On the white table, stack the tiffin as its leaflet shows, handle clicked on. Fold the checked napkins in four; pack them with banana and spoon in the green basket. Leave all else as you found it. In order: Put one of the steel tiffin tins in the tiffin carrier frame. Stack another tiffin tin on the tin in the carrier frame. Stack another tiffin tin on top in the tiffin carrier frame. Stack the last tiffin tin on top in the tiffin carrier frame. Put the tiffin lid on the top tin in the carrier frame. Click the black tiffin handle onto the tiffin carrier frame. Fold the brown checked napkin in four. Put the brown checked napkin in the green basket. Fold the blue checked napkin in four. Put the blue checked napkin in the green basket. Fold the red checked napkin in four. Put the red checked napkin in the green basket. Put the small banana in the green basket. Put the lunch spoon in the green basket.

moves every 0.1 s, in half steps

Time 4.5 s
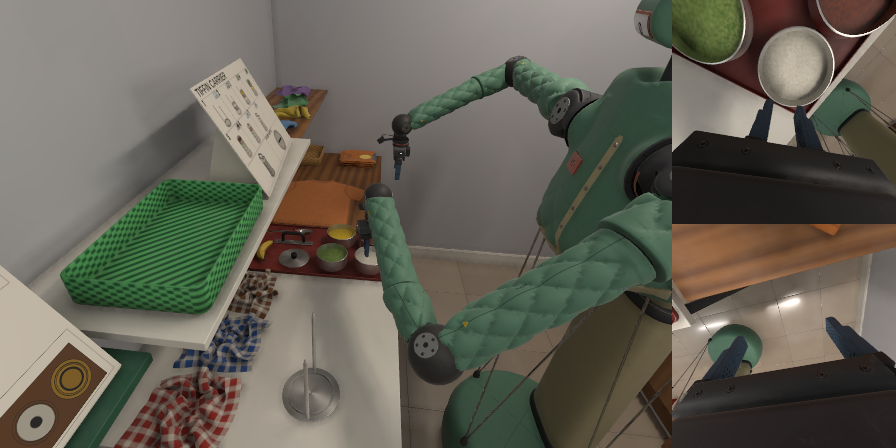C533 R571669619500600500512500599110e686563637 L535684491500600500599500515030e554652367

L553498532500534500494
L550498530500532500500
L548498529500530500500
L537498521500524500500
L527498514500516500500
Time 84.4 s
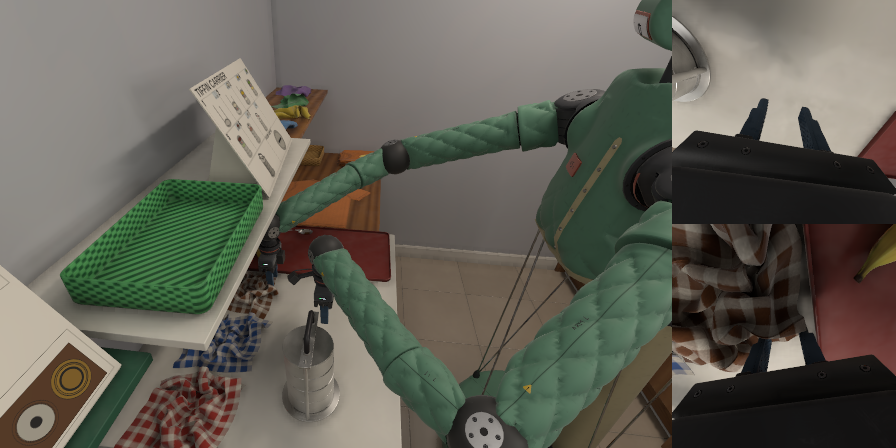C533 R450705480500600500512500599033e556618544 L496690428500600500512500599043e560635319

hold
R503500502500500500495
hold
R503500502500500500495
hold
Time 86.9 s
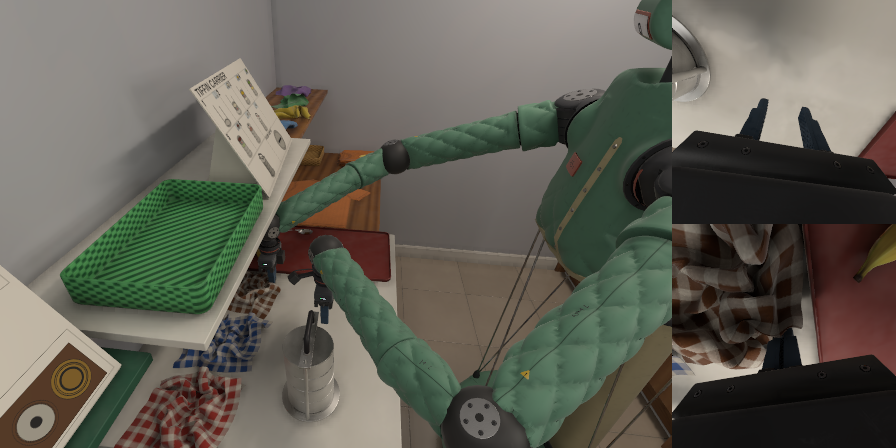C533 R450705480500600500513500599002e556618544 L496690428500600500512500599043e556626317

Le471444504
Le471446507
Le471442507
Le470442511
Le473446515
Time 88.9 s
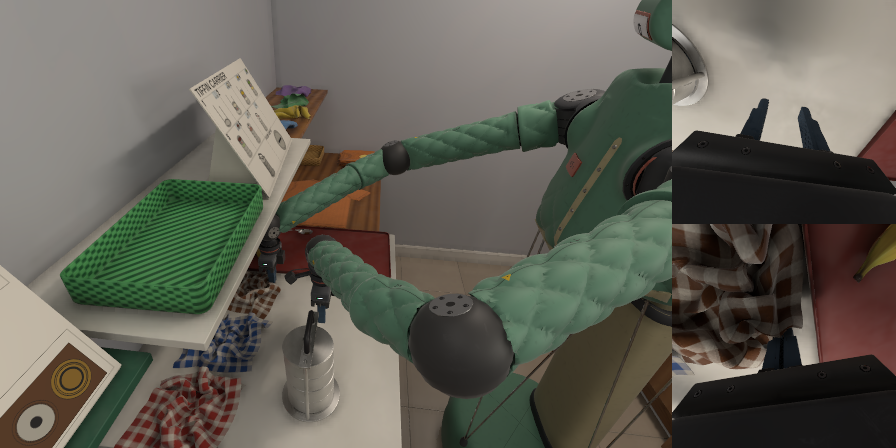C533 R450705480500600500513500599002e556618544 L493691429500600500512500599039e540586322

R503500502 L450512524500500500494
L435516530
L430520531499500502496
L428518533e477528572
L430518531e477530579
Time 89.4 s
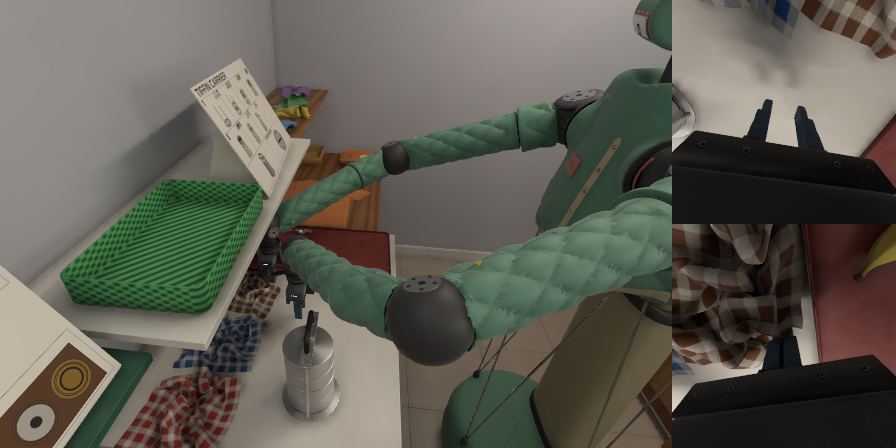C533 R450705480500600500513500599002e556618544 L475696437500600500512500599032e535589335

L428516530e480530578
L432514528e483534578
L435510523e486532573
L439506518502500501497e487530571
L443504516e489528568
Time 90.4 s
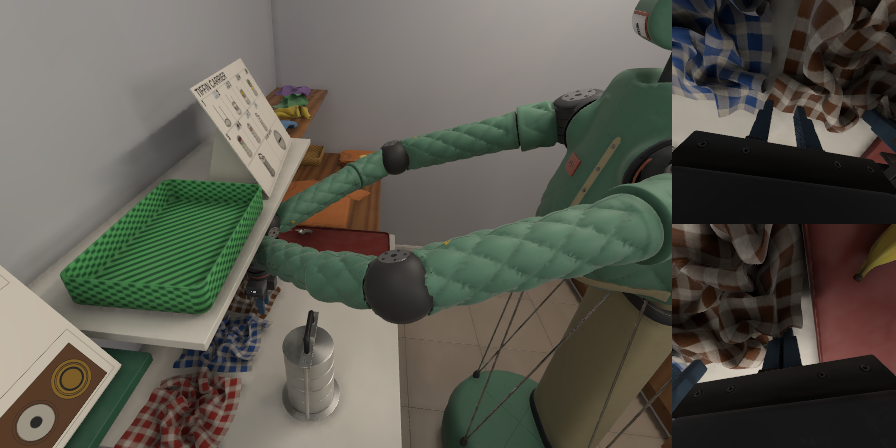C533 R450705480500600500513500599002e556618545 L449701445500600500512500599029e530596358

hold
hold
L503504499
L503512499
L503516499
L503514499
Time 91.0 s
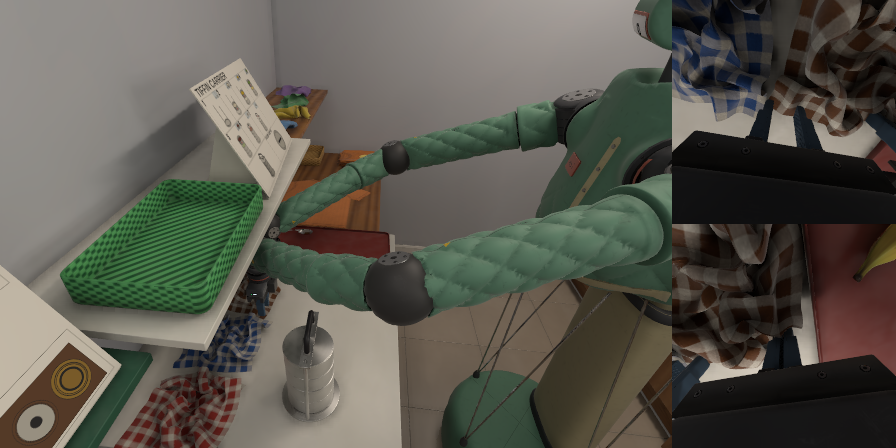C533 R450705480500600500513500599002e556618545 L449703444500600500512500599029e530598359

L504510501
L504506501
L502504501
L502504501
hold
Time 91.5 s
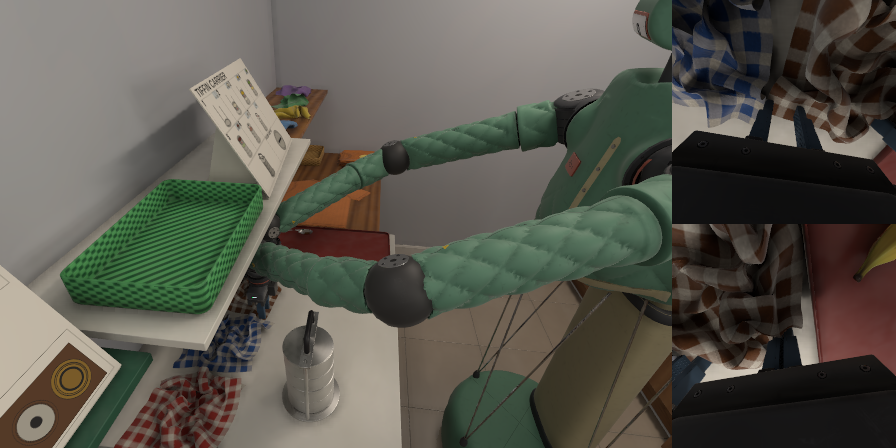C533 R450705480500600500513500599002e556618545 L449706444500600500512500599029e530600359

hold
hold
L503500499500500500495
hold
hold
hold
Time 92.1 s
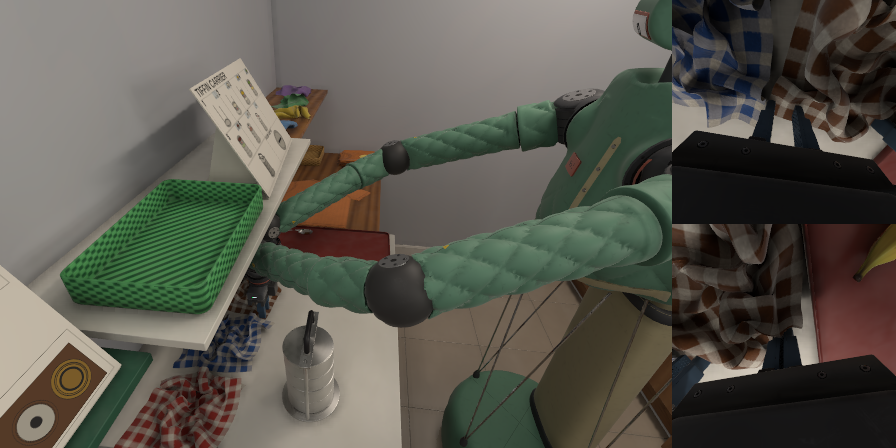C533 R450705480500600500513500599002e556618544 L449706444500600500512500599025e530600359

L502500501500500500495
hold
hold
L504500501
L504500501500500500496
hold
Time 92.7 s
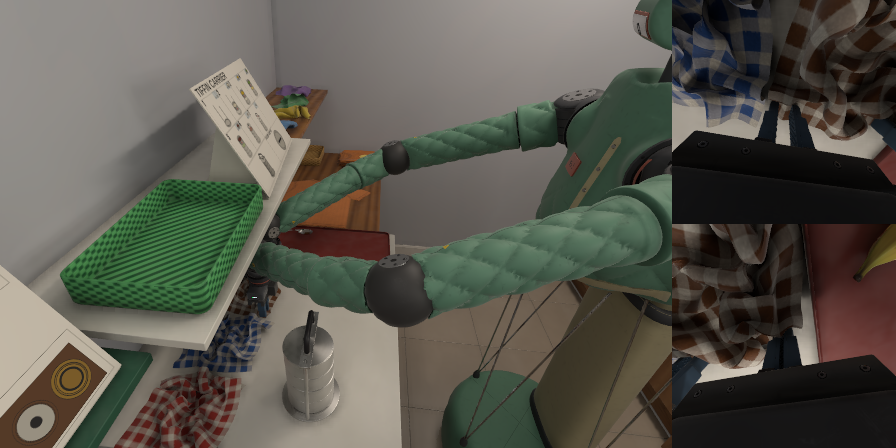C533 R450705480500600500513500599002e556618544 L449706444500600500512500599016e530600359

hold
hold
L503500499500500500495
hold
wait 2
L503500499500500500496
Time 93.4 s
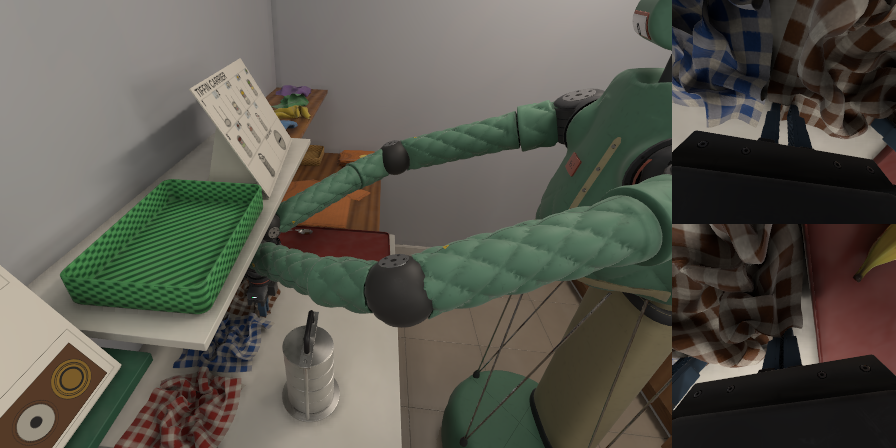C533 R450705480500600500513500599002e556618544 L449706444500600500512500599011e530600359

hold
hold
hold
L503500499500500500495
hold
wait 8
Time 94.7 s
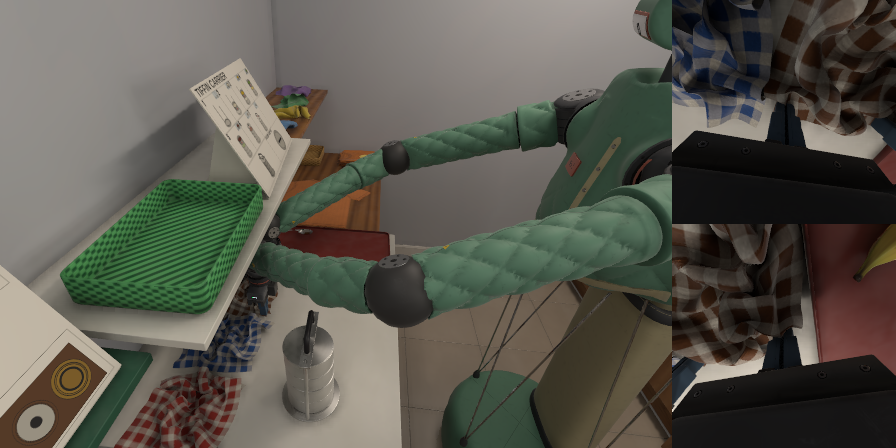C533 R450705480500600500513500599002e556618544 L449706444500600500512500599001e531600359

R509490501 L507490500
R516482501 L513482499e498498513
R520472502 L518472498
R526468501 L523466499
R536470501 L532470496
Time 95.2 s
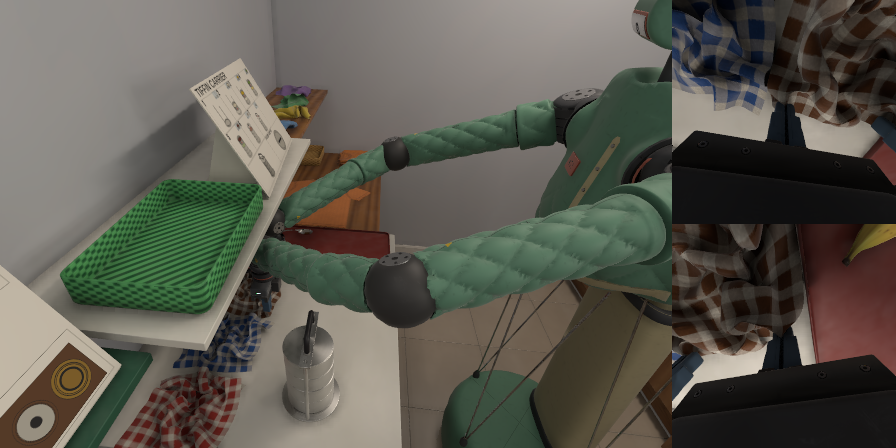C533 R454701480500600500513500599002e558616550 L452701444500600500512500599001e530596356

R547474499 L542476495
R557478498 L555480492
R566482500 L561482489e503496478
R572484498 L566482490e504494476
R572484498 L566482490e507492473
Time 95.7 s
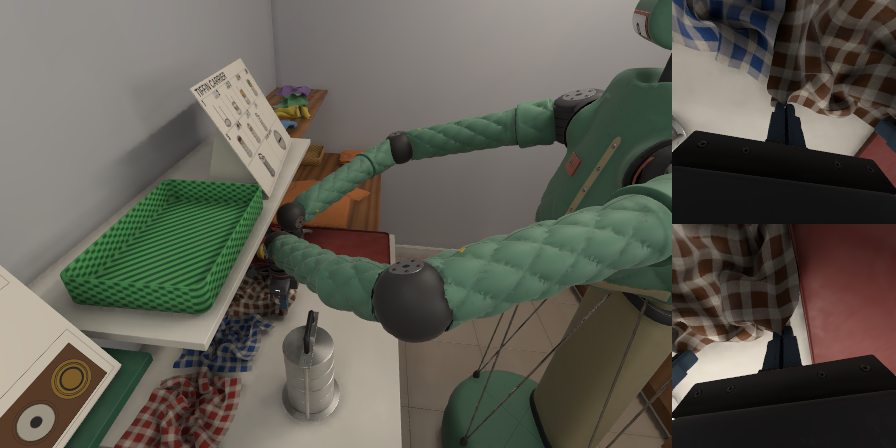C533 R470696480499600500513500599002e563616562 L467696442500600500512500599001e532591345

R572482498 L567482491
R570480500 L566480490
R568474496 L561472489
R567466495 L560466488
R561454493 L556454485e506482477
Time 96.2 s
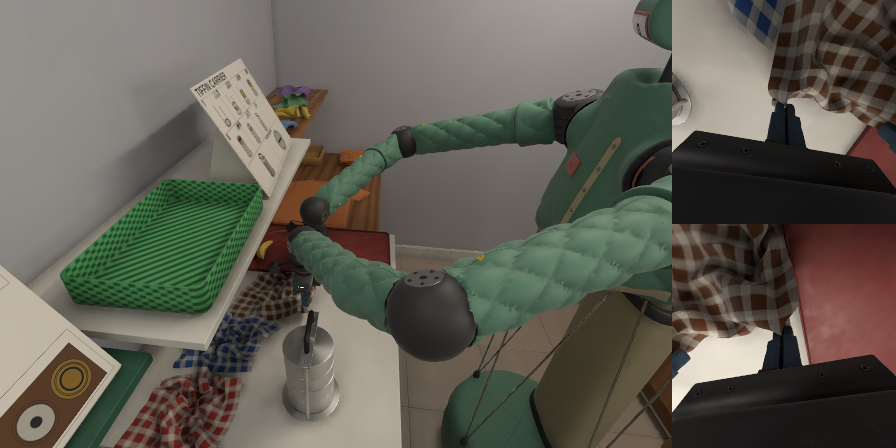C533 R487690479499600500513500599002e569614573 L482690439500600500512500599001e535587334

R555444492 L555444487e506476477
R548432490 L549432485e508466471
R542428488 L544428486
R540422488 L537424485
R538422487 L535422485
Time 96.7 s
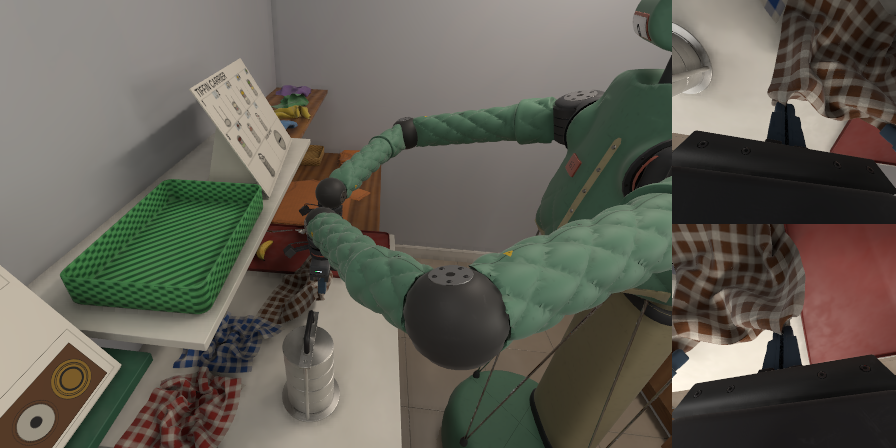C533 R499672477500600500513500599002e571608580 L494673435500600501512499599001e538577324

R538424487 L536424483
R536422486 L537422485e509466480
R538424487e494480498 L536424486e510464482
R537424489e497494498 L536424486e510468482
R537426489e491480496 L536424483e510472478
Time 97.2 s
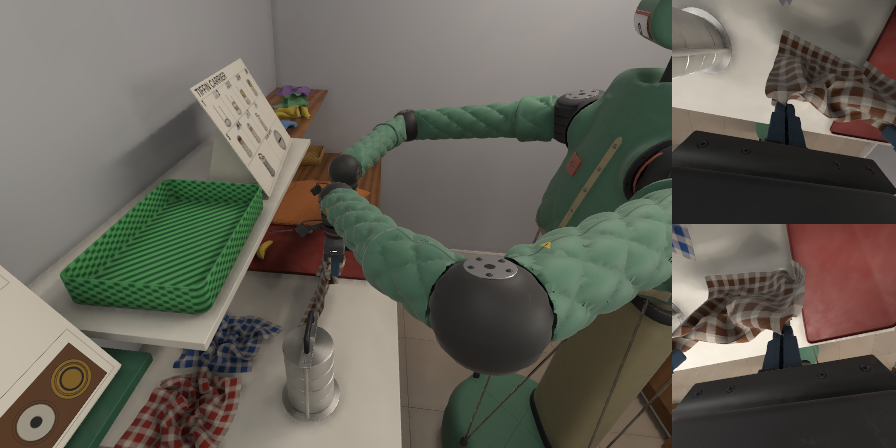C533 R508653473500600500513500599002e571602582 L503654431500600501512499599001e542567316

R535424485 L534422482e513470482
R531424480 L531424480
R529430476 L529430476
R524430473 L522432472
R519436472 L519436469
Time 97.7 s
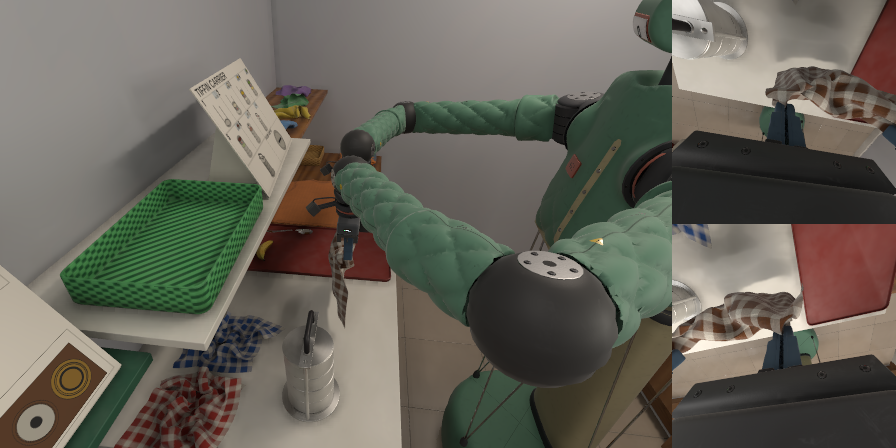C533 R515635467500600500513500599002e568594581 L509636425500600501512499599001e548559307

R519438469 L517438468e518474478
R516440467 L516440467
R514450473 L512452472
R510468482 L511468481
R505480493 L506480492
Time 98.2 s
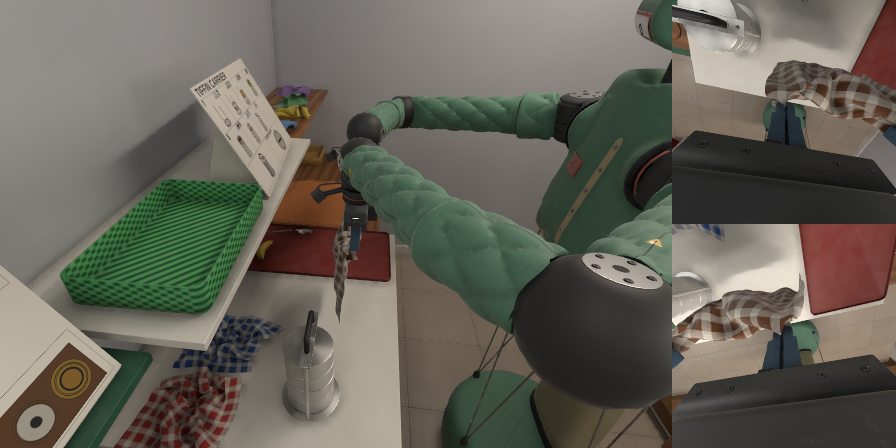C533 R518624460500600500513500599002e564588577 L512624418500600501512499599001e554553300

R503492499
hold
hold
hold
hold
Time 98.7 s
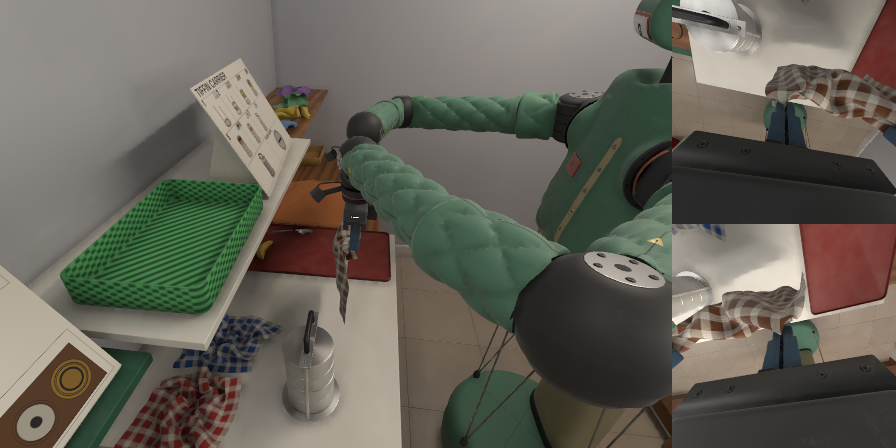C533 R517623460500600500513500599002e563588576 L512624418500600500512500599001e555553299

hold
hold
hold
hold
hold
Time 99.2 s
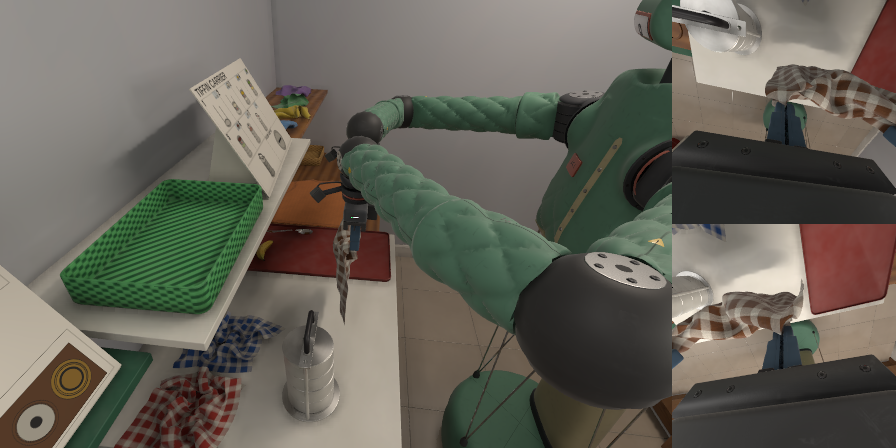C533 R517623460500600500513500599002e563588576 L512624418500600500512499599001e555553299

hold
hold
hold
hold
hold
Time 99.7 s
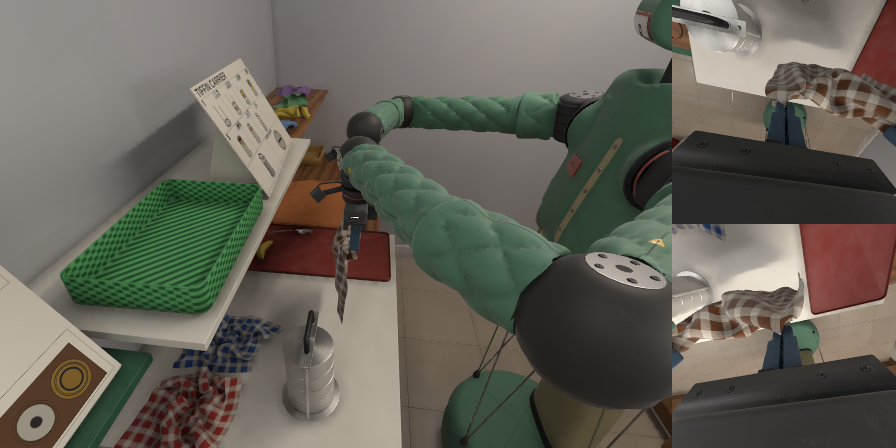C533 R517623460500600500513500599002e563588576 L512624418500600500512499599001e555553299

hold
hold
hold
hold
hold
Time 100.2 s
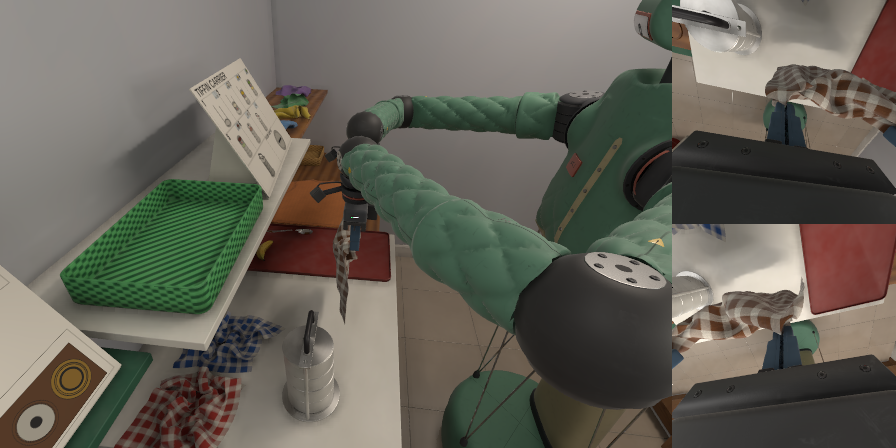C533 R517623460500600500513500599002e563588576 L512624418500600500512499599001e555553299

hold
hold
hold
hold
hold
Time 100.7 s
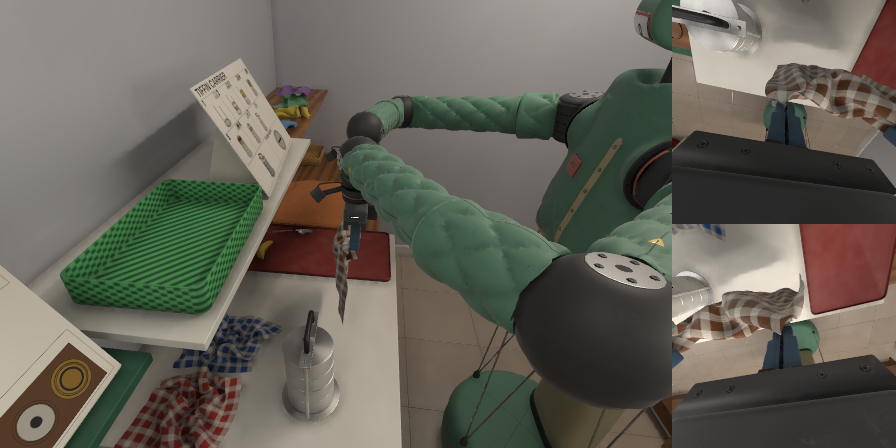C533 R517623460500600500513500599002e563588576 L512624418500600500512499599001e555553299

hold
hold
hold
hold
hold
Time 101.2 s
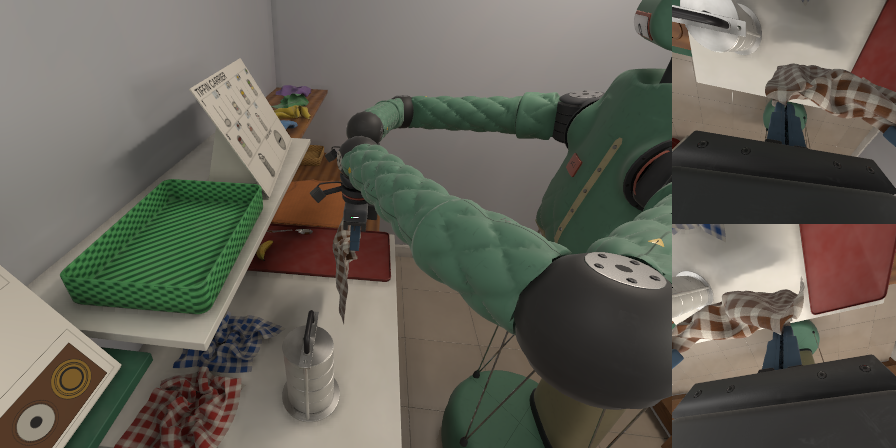C533 R517623460500600500513500599002e563588576 L512624418500600500512499599001e555553299

hold
hold
hold
hold
R516500501 L517500500
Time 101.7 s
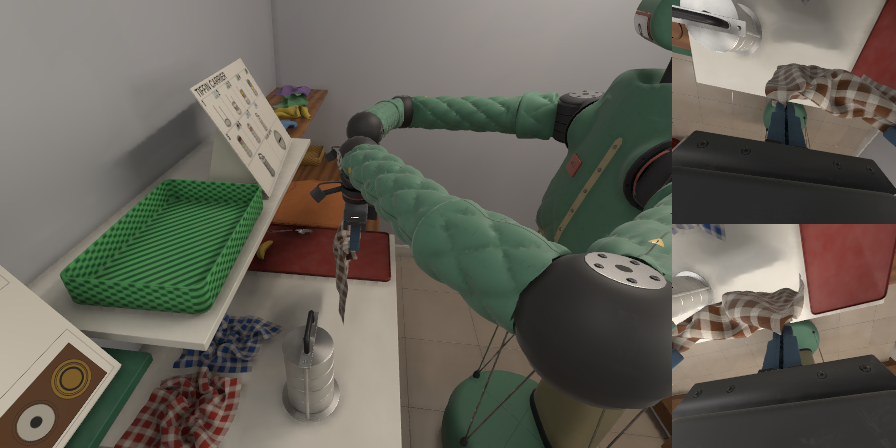C533 R518623460500600500513500599002e563588576 L512624418500600500512499599001e555553299

R530504502 L531504497
R549510500 L549508493
R563512500 L561512489
R570514500 L568514486e513512482
R572514501 L571516486e512508486
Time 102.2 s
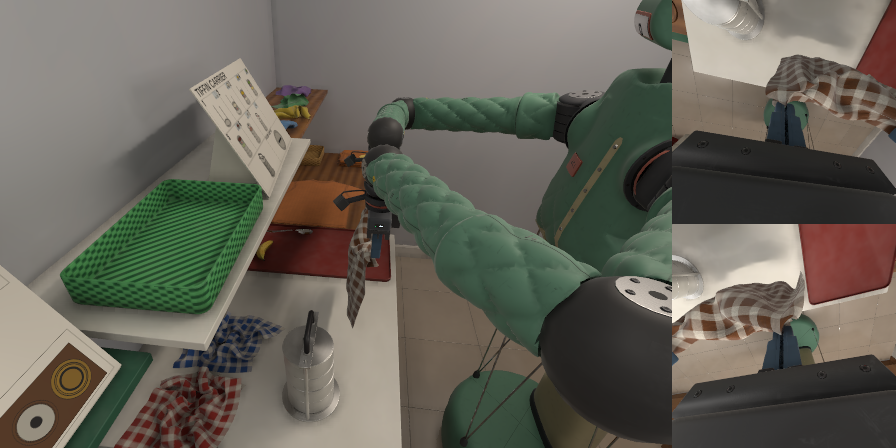C533 R532627460500600500513500599002e566590579 L526627415500600501512499599001e558555294

R570516500 L570514487
R570516500 L570516487
R569518499 L567518488
R568524501 L567526488
R560536501 L558534489e507518490
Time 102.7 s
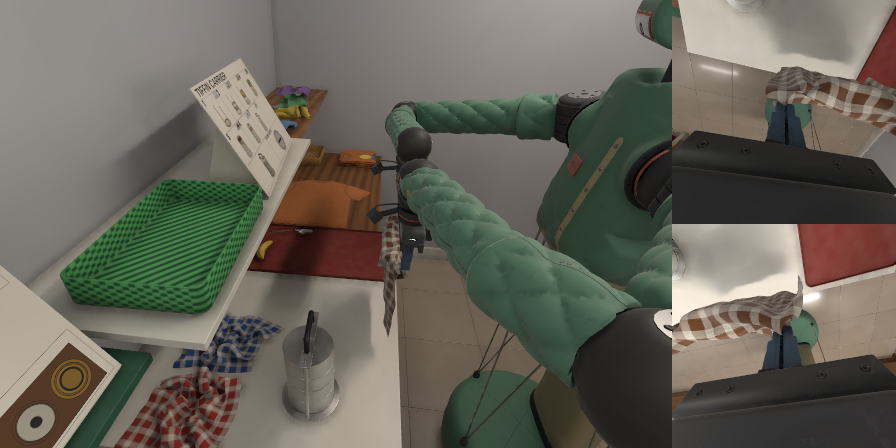C533 R549633460500600500513500599002e569595582 L543633411500600501512499599001e563558289

R553546500 L552544492
R540556501 L541556494
R528562502 L527562497
R516564501 L516566499
R509568501 L507568500e488534514
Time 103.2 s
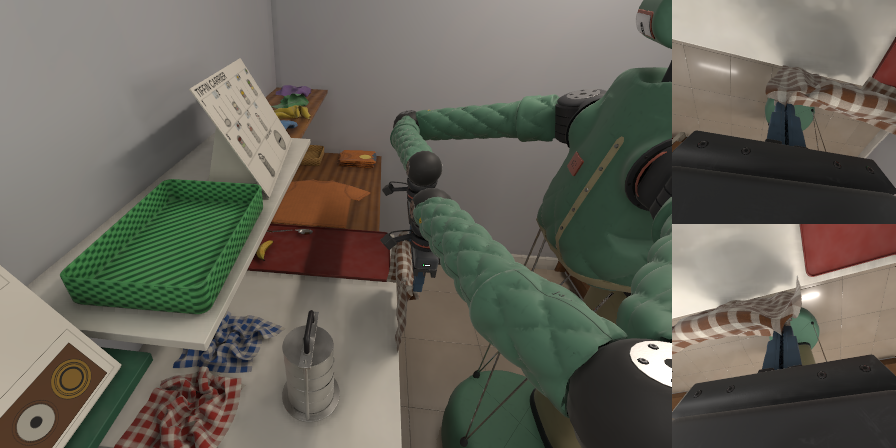C533 R556649460500600500513500599002e573603583 L550649410501600500512499599001e564565287

R502568501 L502568501e486532513
R496568502 L495566504e485532514
R483560503 L482558505
R469548506 L469548506
R455532508 L457532506
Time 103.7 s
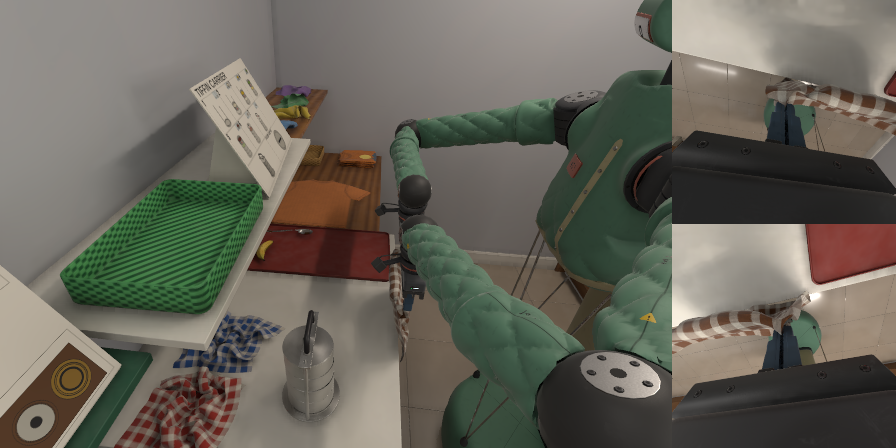C533 R551664460500600500512500599002e575612583 L545665410501600500512500599001e561572290

R450524509 L451524507
R448514508 L447514510e479504527
R447510507 L447510510
R444508510 L444506510
R444510510 L444508507
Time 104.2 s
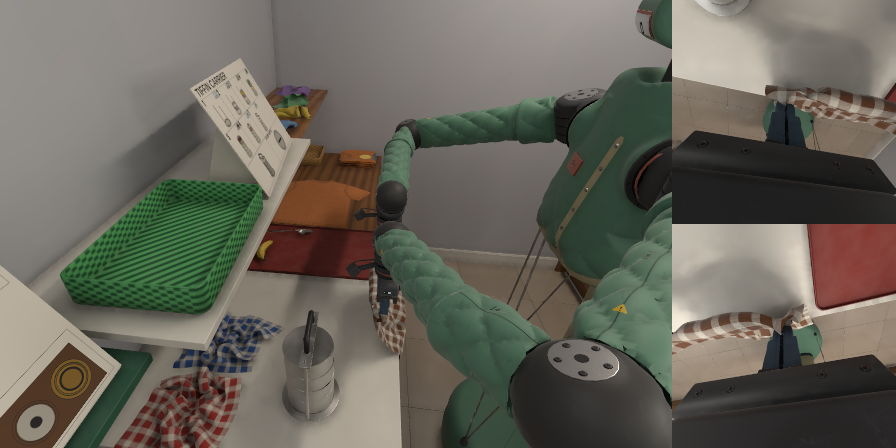C533 R537669462500600500513500599002e575611582 L531669412501600500512499599001e557574295

R443508509 L443506509
R445508508 L444508510e477504530
R444508510 L444510510e476502532
R444508510 L445508508
R443508509 L445508508
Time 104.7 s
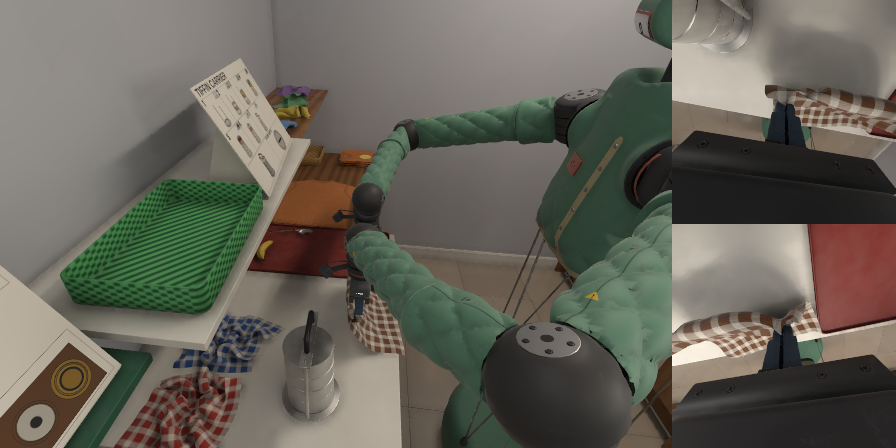C533 R523671464500600500513500599002e572611580 L517672414501600500512499599001e553574300

R447508507 L445508508
R447508507 L445508508
R443508509 L444508510
R444508510 L445508508e476506535
R447508510 L447508510
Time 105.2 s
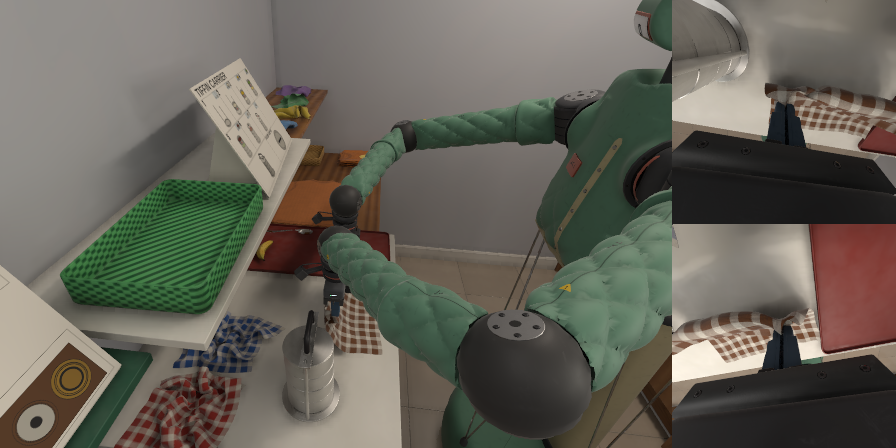C533 R507675466500600500513500599002e569610576 L500675416501600501512499599001e549576306

R457508506 L455504508
R467502506 L467502506
R483500503 L483500503
hold
hold
